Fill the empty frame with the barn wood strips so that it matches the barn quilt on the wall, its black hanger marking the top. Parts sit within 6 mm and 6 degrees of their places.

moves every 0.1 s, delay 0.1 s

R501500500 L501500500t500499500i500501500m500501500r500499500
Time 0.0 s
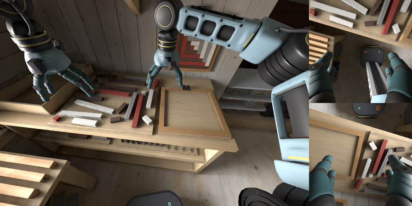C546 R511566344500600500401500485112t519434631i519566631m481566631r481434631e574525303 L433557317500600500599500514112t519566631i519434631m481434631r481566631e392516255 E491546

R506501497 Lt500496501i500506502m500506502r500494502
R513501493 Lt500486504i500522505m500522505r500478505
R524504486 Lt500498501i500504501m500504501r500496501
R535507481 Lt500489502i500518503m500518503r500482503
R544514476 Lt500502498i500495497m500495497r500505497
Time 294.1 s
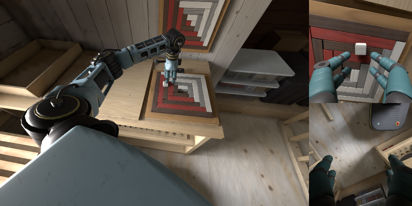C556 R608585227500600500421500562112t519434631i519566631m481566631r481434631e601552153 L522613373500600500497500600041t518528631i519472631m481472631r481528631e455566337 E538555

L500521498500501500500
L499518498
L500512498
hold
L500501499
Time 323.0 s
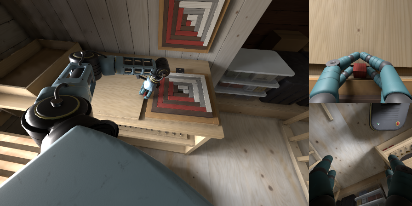C556 R608585227500600500421500562112t519434631i519566631m481566631r481434631e601552153 L483628358453588505512500599000t518505630i519492631m481478631r481520631e437564335 E538555

L499478499499500493500
L501477499499500486500
L504480498498500482500
L506485498497500479500
L508489498497500478500
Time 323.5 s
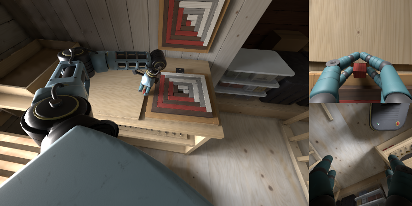C556 R608585227500600500421500562112t519434631i519566631m481566631r481434631e601552153 L484620358468595504512500599000t518505630i519492631m481478631r481520631e428559332 E538555

L510493498497500477500
L512496497497500477500
L514499497497500477500
L516500497497500477500
L517502497497500476500
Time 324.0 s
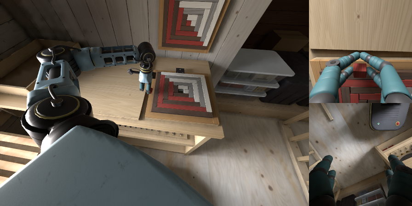C555 R608585227500600500421500562112t519434631i519566631m481566631r481434631e601552153 L489618357496600500512500599000t518505630i519492631m481478631r481520631e420557328 E538555

L517504497498500477500
L516506497498500479500
L514507497498500482500
L511507498499499486500
L507508498499499491500
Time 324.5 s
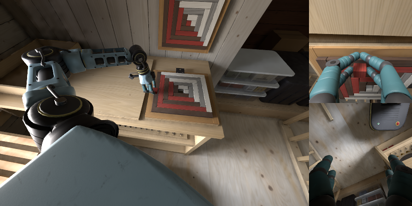C555 R608585227500600500421500562112t519434631i519566631m481566631r481434631e601552153 L497620356528596496513500599000t518505630i519492631m481478631r481520631e413555324 E538555

hold
L502503498500500498500
hold
hold
hold
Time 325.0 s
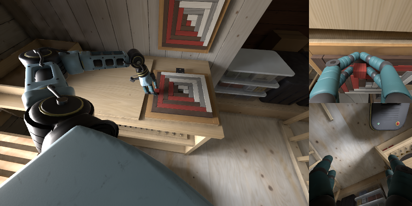C555 R608585227500600500421500562112t519434631i519566631m481566631r481434631e601552153 L498622356534594496512500599000t518505630i519492631m481478631r481520631e413555323 E538555

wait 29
L500502499
L500505499
L500507499
L500506499t500499500
Lt500505500i500497499m500502499r500498499
Lt500515501i500487501m500498500r500504500
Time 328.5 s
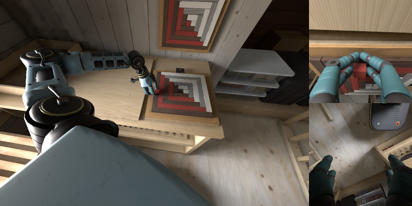C556 R608585227500600500421500562112t519434631i519566631m481566631r481434631e601552153 L498624356534594496512500599000t518506631i519492631m481478631r481520631e413556324 E538555

Lt500520500i500481500m500495500r500507500
Lt500517500i500483500m500495500r500508500
Li500489500r500505500
Li500495500
hold
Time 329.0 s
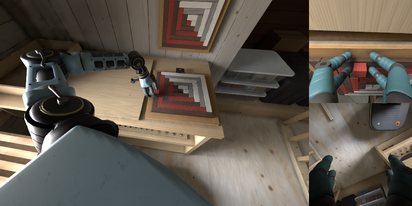C555 R608585227500600500421500562112t519434631i519566631m481566631r481434631e601552153 L498624356534594496512500599037t518527631i519474631m481473631r481528631e413556324 E538555

L500498499
L500492499
L500485498500500502500
L502477498501500506500
L505473498501500511500
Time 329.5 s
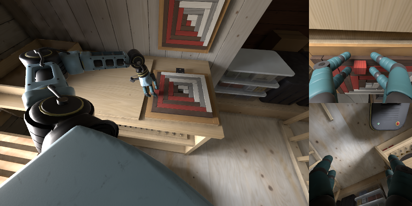C556 R608585227500600500421500562112t519434631i519566631m481566631r481434631e601552153 L498622356533594496512500599040t518528631i519472631m481472631r481528631e413555323 E538555

L511470497502500516500
L517469497502500519500
L523476496502500519500e544505526
L525486496502500517500
L523494495502500514500
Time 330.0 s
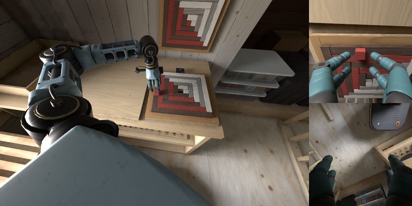C556 R608585227500600500421500562112t519434631i519566631m481566631r481434631e601552153 L503611355511599498512500599040t518528631i519472631m481472631r481528631e422557330 E538555

L518498496502500510500
hold
hold
hold
hold
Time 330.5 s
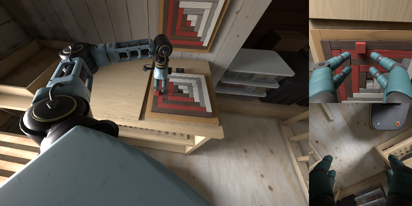C556 R608585227500600500421500562112t519434631i519566631m481566631r481434631e601552153 L508610355500600500512500599040t518528631i519472631m481472631r481528631e434558335 E538555

L500509498
L500518498500501500500
L500524498
L500524498
L500522498
L500519498
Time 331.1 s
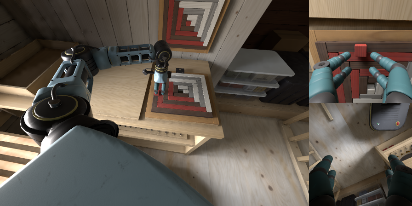C556 R608585227500600500421500562112t519434631i519566631m481566631r481434631e601552153 L508617354500600500513500599040t518528631i519472631m481472631r481528631e434560335 E538555

L500512498
hold
hold
L500500499t500495500i500505500m500505500r500495500
hold
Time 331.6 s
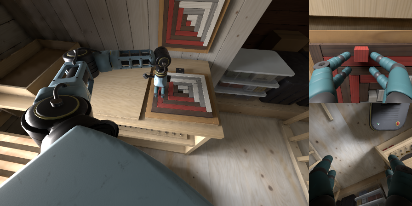C556 R608585227500600500421500562112t519434631i519566631m481566631r481434631e601552153 L508622354500600500513500599040t518528631i519472631m481472631r481528631e434562335 E538555

Lt500495500r500495500
Lt500495500i500505500m500504500r500495500
Lt500495500m500504500r500495500
Lt500495500i500504500m500504500r500495500
Lt500501500i500499500m500504500r500495500
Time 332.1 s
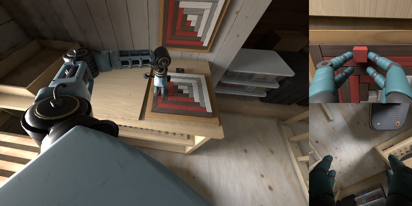C556 R608585227500600500421500562112t519434631i519566631m481566631r481434631e601552153 L508622354500600500513500599027t518521631i519478631m481479631r481520631e434562335 E538555

Lm500504500r500495500
Lm500504500r500495500
Lm500504500r500495500
Lm500504500r500495500
Lm500504500r500495500
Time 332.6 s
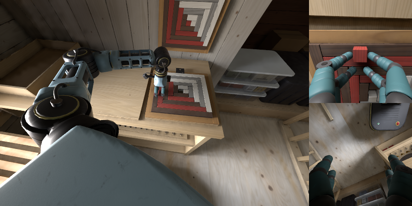C556 R608585227500600500421500562112t519434631i519566631m481566631r481434631e601552153 L508622354500600500513500599029t518522631i519477631m481485631r481513631e434562335 E538555

Lm500504500r500495500
Lm500504500r500495500
Lm500504500r500495500
Lm500504500r500496500
Lm500504500
